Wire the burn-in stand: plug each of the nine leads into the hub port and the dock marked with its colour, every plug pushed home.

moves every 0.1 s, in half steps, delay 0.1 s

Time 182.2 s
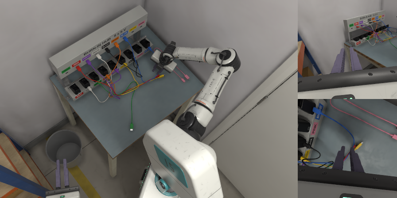C566 R549853445488598514584518449018e609745402 L441819311482517597598503518017e476792176

R500502514486510475500
R500502517480512466500
R501502520479514463500
R501508516482512467500
R502516511486510475500
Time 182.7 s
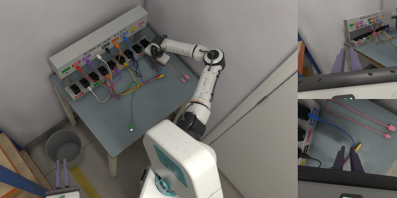C566 R549854450515599498579487440018e594762410 L441819311482517597598503518017e476792176

R501528506490506486500
R500538503
R503536502501500498500
R507526505501500498500
R514514512
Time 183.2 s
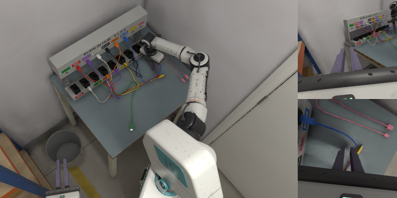C566 R550862451524597491575476438018e587770411 L441819311482517597598503518017e476792176

R522506518
R525500513502504501500
R524500505502510501500
R521500491500516500500
R521500481498520499500
